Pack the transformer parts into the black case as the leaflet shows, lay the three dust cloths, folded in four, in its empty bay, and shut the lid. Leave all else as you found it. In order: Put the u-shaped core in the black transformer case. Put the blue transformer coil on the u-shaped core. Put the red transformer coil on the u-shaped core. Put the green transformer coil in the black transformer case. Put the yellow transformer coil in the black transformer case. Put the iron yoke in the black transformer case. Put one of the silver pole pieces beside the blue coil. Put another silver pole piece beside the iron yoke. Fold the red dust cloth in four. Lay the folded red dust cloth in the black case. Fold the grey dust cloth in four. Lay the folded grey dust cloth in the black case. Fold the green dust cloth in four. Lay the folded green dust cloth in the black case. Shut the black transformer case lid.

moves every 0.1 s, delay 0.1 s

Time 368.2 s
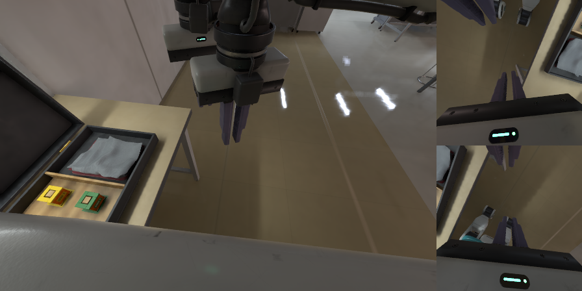C554 R506566302500600500596500528014e580506291 L489566334500600500404500471014e422500301 E506554

B499500491
R499500500 L499500500 B498500498
B493500500
B486500500
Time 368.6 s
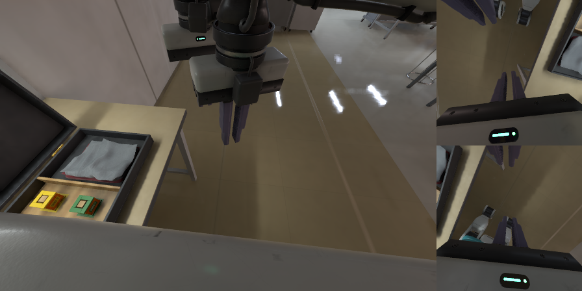C554 R506566302500600500596500528014e580506290 L489566334500600500404500471014e422500301 E506554

B479500500
B473500500
B467500500
B462500500
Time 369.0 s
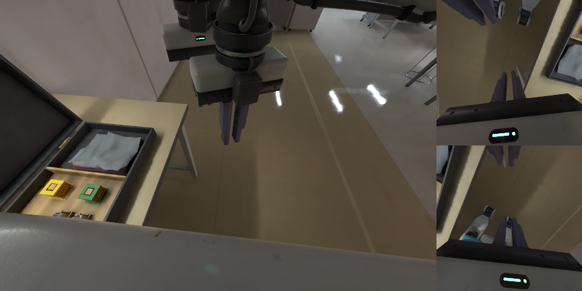C554 R506566302500600500596500528014e580506290 L489566334500600500404500471014e422500301 E506554

L500500499 B457500500
B451500499
B447500499
B443500500
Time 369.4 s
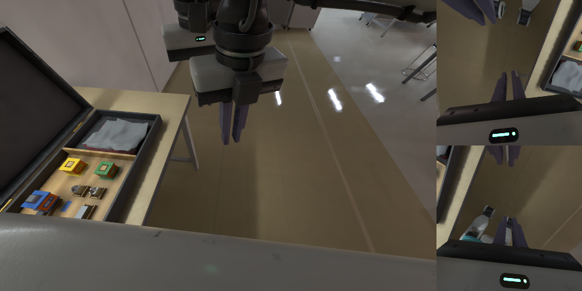C554 R506566302500600500596500528014e580506290 L489566334500600500404500471014e421500301 E506554

B439500500
B436500500
B433500500
B431500499
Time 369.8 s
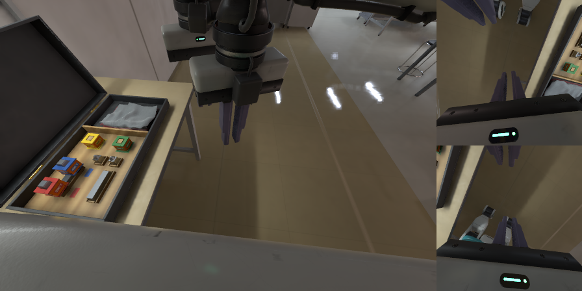C554 R506566302500600500596500528014e580506290 L489566334500600500404500471014e421500301 E506554

B430500499
B430500500
B429500500
B429500500
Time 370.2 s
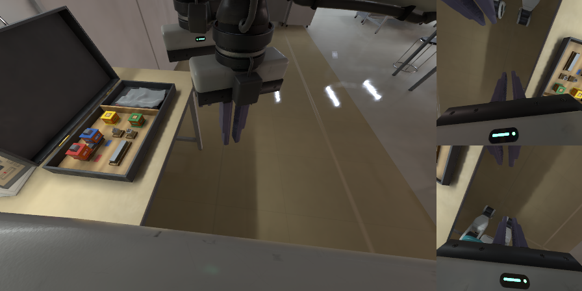C554 R506566302500600500596500528014e580506290 L489566334500600500404500471014e421500301 E506554

B430500500
B432500499
B434501499
B436500500
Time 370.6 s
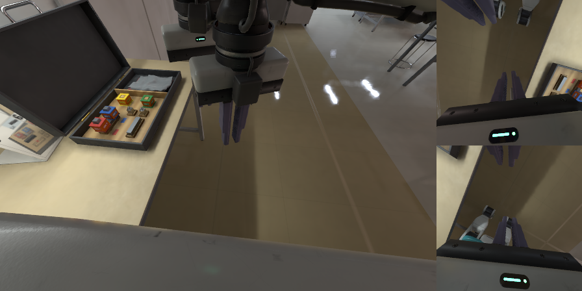C554 R506566302500600500596500528014e580506291 L489566334500600500404500471014e421500301 E506554

B440500500
B444500500
B448500500
B452500500
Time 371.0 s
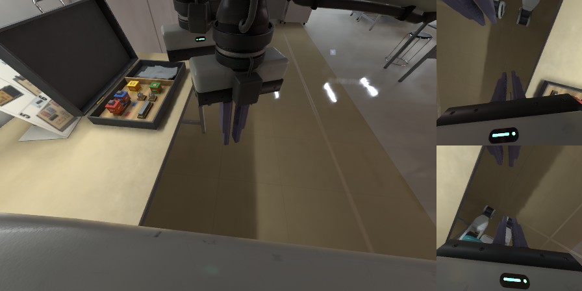C554 R506566302500600500596500528014e580506291 L489566334500600500404500471014e421500301 E506554

B457500499
B463500499
B469500500
B475500500
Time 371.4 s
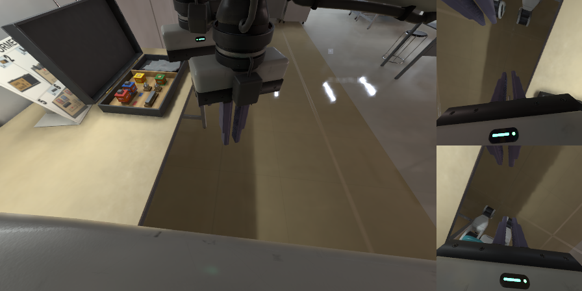C554 R506566302500600500596500528014e580506291 L489566334500600500404500471014e421500301 E506554

B481500500
B487500500
B494500500
B499500502
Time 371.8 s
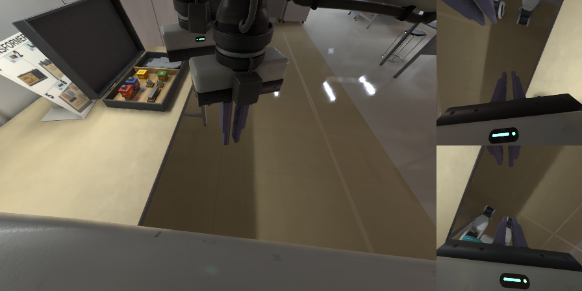C554 R506566302500600500596500528014e580506291 L489566334500600500404500471014e421500301 E506554

B501500507
B501500514
B501500521
R499500500 L499500500 B501500527
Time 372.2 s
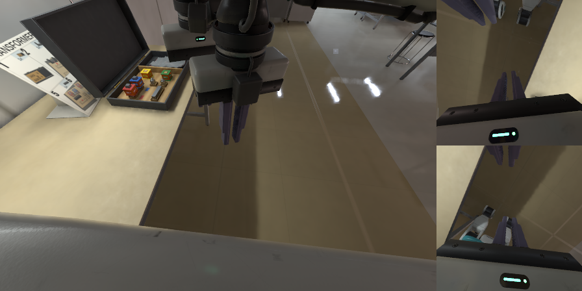C554 R506566302500600500596500528014e580506291 L489566334500600500404500471014e421500301 E506554

B502500533
B502500540
B503500546
L499500500 B503500551
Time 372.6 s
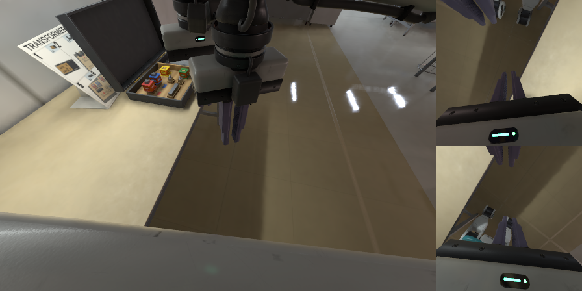C554 R506566302500600500596500528014e580506291 L489566334500600500404500471014e421500301 E506554

R499500500500499500500 B504501556
B504501561
B504500566
B505500570
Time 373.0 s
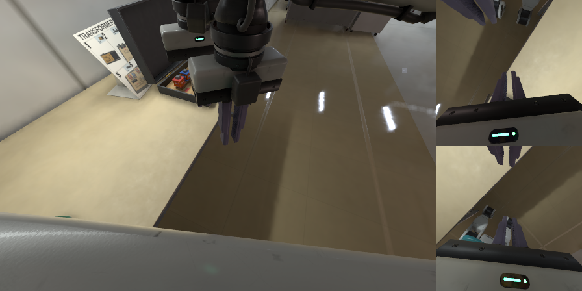C554 R506566302500600500596500529014e580506291 L489566334500600500404500471014e421500301 E506554

B505500573
L499500500 B505500576
B505500578
B505501580
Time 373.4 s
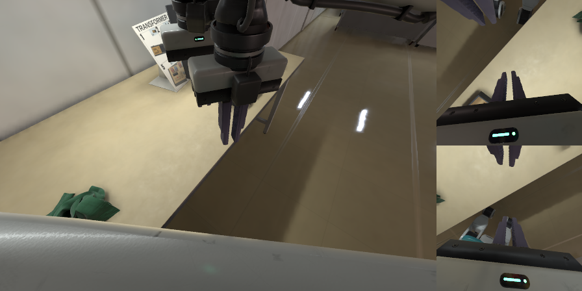C554 R506566302500600500596500529014e580506291 L489566334500600500404500471014e421500301 E506554

B506501582
B506500582
B505500582
B505501582
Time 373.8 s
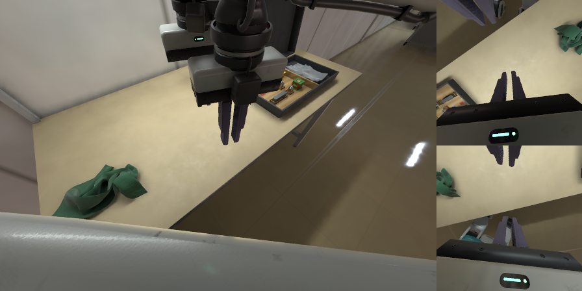C554 R506566302500600500596500529014e579506291 L489566334500600500404500471014e421500301 E506554

B506501581
B506500580
B505500578
B504500575
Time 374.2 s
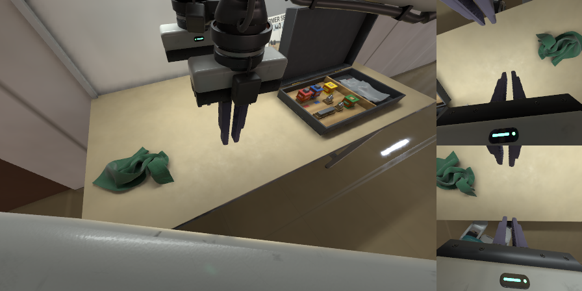C554 R506566302500600500596500529014e579506291 L489566334500600500404500471014e421500301 E506554

B504500571
B505500568
L501500500 B505501564
B504501560
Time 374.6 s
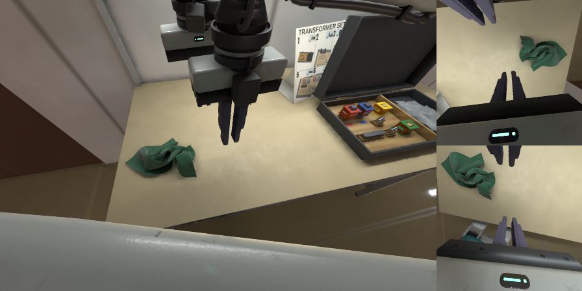C554 R506566302500600500596500529014e579506291 L489566334500600500404500471014e421500301 E506554

B503500555
B503500549
R501500500 B503500543
B503500537
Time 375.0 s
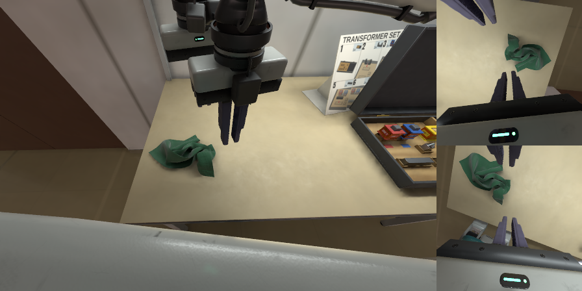C554 R506566302500600500596500529014e580506291 L489566334500600500404500471014e421500301 E506554

B502500531
L501500500 B502500525
B501500519
R501500500 L501500500 B501500512
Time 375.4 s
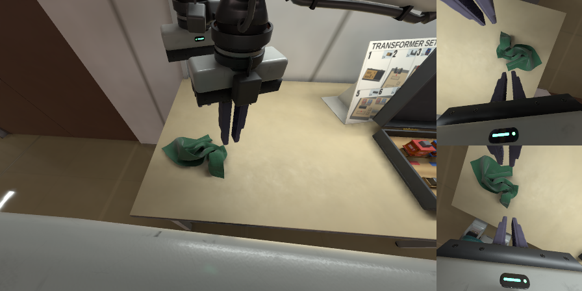C554 R506566302500600500596500529014e580506291 L489566334500600500404500471014e421500301 E506554

R501500500500501500500
hold
hold
hold
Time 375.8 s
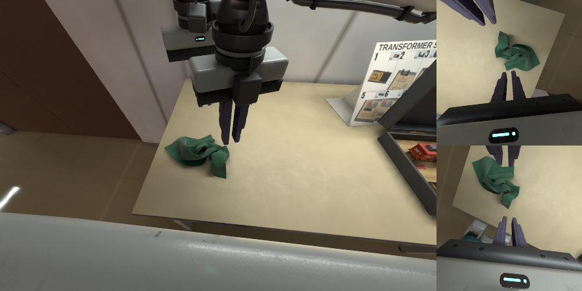C554 R506566302500600500596500528014e580506291 L489566334500600500404500471014e421500301 E506554

hold
R502502503500500500530 L496502500500496500530
R504503506 L491504499500492500500
R505505510500499500500 L486506499500488500500
R506506512 L483507500500484500500
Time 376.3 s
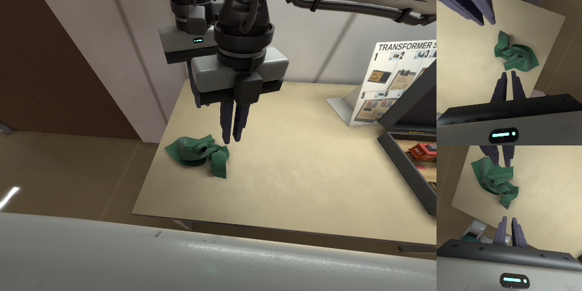C554 R507567304500600500596500528014e581507291 L487567333500600500407500464032e418500300 E506554

R507507513 L482507499500483500500
R506507513500499500500 L483507499500484500500
R505507513 L484508499500484500500e487499494
R505508513500499500500 L484509499500483500500e488498494
